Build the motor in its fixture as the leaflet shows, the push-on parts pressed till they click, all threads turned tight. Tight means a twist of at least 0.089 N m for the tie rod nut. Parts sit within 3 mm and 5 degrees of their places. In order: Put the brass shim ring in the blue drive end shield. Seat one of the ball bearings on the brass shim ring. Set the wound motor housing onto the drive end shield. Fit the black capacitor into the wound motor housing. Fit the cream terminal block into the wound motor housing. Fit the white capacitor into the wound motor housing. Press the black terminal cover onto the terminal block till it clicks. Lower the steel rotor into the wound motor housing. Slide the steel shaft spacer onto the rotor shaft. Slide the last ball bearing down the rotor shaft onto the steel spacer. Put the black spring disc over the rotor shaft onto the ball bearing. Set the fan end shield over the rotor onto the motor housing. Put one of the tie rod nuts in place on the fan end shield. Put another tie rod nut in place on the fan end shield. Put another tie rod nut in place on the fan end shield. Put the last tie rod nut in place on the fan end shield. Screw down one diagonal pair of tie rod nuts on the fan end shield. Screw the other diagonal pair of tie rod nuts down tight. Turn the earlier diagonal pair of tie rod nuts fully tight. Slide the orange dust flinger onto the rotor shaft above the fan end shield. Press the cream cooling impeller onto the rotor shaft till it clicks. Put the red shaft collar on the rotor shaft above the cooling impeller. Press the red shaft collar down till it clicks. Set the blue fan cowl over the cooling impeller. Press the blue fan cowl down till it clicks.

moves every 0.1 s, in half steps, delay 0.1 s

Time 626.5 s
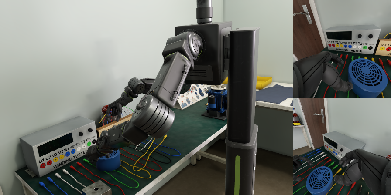C517 R450612520484583446406503533032t513517604i520562606m506562605r492533555l482533550e541586581 L439635480507582557599500487056t513495604i520426605m505426605r491466555l482467550e501562404

R487626485499496506500e503514462
R496612494e504510469
R503576499
R505540503
hold
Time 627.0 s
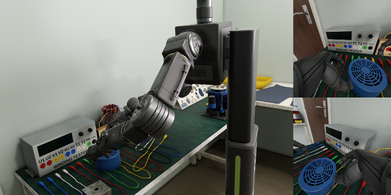C517 R447634516483582445405500530032t513517604i520562606m506562605r492533555l482533550e541588572 L439635480507582557599500487056t513495604i520426605m505426605r491466555l482467550e501562404

R504504502
hold
hold
hold
R503520499t500494500i500505499m500505500 L502520505500498500500
R502542496t500489500i500511499m500511500 L502540510
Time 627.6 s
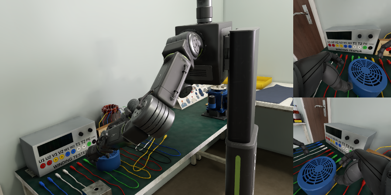C517 R447635516483582445405500531032t513517604i520562606m506562605r492533555l482533550e541589572 L439635480507582557599500487056t513495604i520426605m505426605r491466555l482467550e501562404

R502554492t500489500i500511500m500511500 L504550515
R499550488e486498478 L506546516
R499532484e484494483 L506530519
R497516483e481490489 L508514520
R498504481e484490488 L507504521
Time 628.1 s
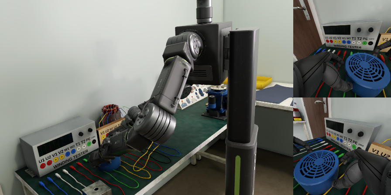C517 R446645514483582445405500531055t512506604i520574605m506573605r492533555l482533550e540589568 L439644483507582557599500488056t513495604i520426605m505426605r491466555l482467550e502569408

R498500481e486490489 L508500520
R500500487 L506500516
Ri501499500
Rt503500500 L503500508500500500500
Rt504501500i502497500 Lt504498501i502503500
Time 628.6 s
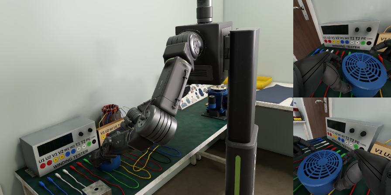C517 R446645512482582446405500531058t510504604i518576605m506573605r492533555l482533550e538588566 L440645486507582557599500488058t510496604i518424605m505426605r491466555l482467550e503572410

R502498492499498502500t505501501i502496500 Lt505498501
Rt506501501i502495500 Lt506497501i503504500
Rt506502501 Lt505496501i502504501m500501500
Rt507502501i503494501 Lt504485500i501508500m500507499r500500499l500500498
Rt507503501 L505498507t504474497i500514500m500512498r500500497
Ri503494501 Lt505465494i499519499m500515497l501500498
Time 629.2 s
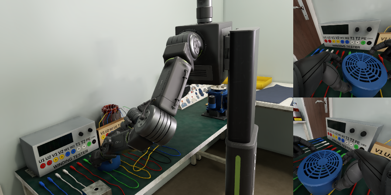C517 R446645512482582446405500531059t510503604i519576605m506573605r492533555l482533550e538588566 L440645486507582557599500488057t509496604i519425605m505428605r491466555l482467550e503572410

Rt503505500i501494500m500498500 Lt505473496i500516499m500508498l501500498
R502494492t501508500m500496500r500501498l500500498 L505496507t507483498i500516499m500504500r500500498
R502488492r500500498 L505490509t509494500i501512500m500499501r500500498l500500498
R501482494r500500498l500500498e490492511 L505484509t508498501i501510500m500497502r500500498l500500498
R501476494t505506501r500500498l500500498e488488516 L505476507t508500501i501508500m500495501r500500498
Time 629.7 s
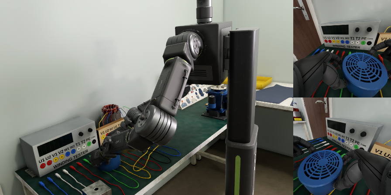C517 R446644512482582446405500531056t508505604i518576605m506570605r492534553l482533548e538588566 L440644486507582557599500488037t505483603i519428605m505439604r492466551l482467547e503571410

R502476492t505506501r500500498 L505478507t508501501i501506500m500496501r500499498l500499498
Ri501494501r500500498l500500498 Lt508501500l500499499
Rt506504501i501495501m500501500l500501498 Lt507502500i501505500m500498500r500499500l500499500
Rr499501499 Lt507501501i501504500r500500502l500500501
Rt506507501i501494501m499500500 Lt507501501l501501502
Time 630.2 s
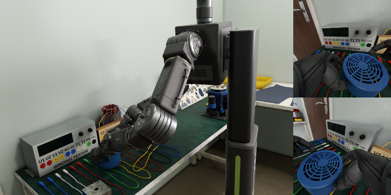C517 R446642512482582446405500531056t506505604i518576605m506570605r492534551l482534546e537586569 L440641486507582557599500488043t506488603i518430605m505434605r492465550l482466545e503570408

Rm500499500 Lt507501501i501503500m500499500r500500502
Lr500500502l501501502
Ri502494500l500500501 B495496494
Rt507506500 B488489484
Lr500500501l500500501 B479481473
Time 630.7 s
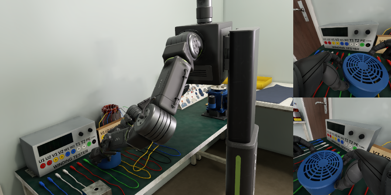C517 R447642514482582446405500532055t506505604i518576605m505569605r491534551l482534546e538586570 L440642487508582557599500487045t506489604i518430605m505433605r492466553l482467548e503570409

B470475463
B462469454
B456464447
Rr500501499l501500499 B453461443
Rt507504501i502495500m500501500 Lt506500501 B450460439
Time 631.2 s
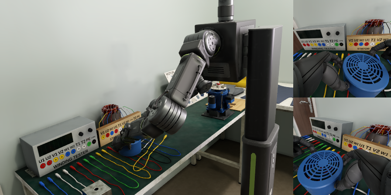C517 R476642538473582450412500547055t506505604i518576605m506569605r491534551l482534546e571587578 L465641513516582555596500471045t506489604i518430605m505433605r492466553l482467548e513570424

Rt507503501m500502500 B449459438
R500496491t507502501i502496500 Lr500500501 B450460439
Rt507502501m500502500r500499501l500500501 Li502502500 B453462443
Rt507501501r500499502l500499502 B457466448
Ri501497501 B464470455
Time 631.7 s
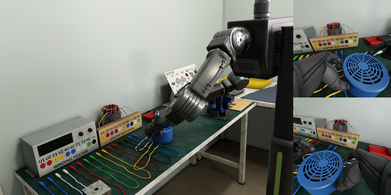C517 R521641563462582457424500565057t506504604i518576605m506571605r491535550l482534546e622586581 L505641541528582549587500450046t506490604i518430605m505433605r492466554l482467548e530570444

Rt507504501i501496501 B471476464
Rt507508501i501494501m500498500 B479482474
Rr500500499l500501499 B488490485
hold
hold
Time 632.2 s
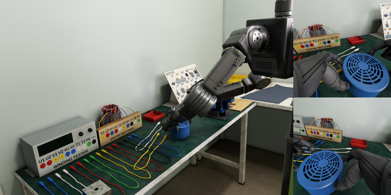C517 R542641571458582461431499573056t506504604i518576605m506571605r491534552l482533547e649586577 L524641551533582546581500442046t506490604i519430605m505433605r492466554l482467548e542570453

hold
hold
hold
hold
hold
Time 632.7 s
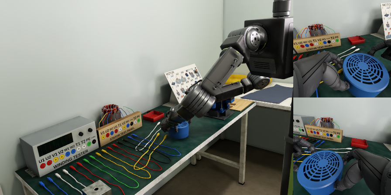C517 R542641571458582461431500573056t506505604i518576605m506570605r491534551l482534546e649586577 L524641551533582546581500442046t506490604i519430605m505433605r492466554l482467548e542570452

hold
R498474495 L508476506
R504450497 L513450509
R520426510r500501499 L527426522500502500500
R535416524500502500500 L542416536500504500500
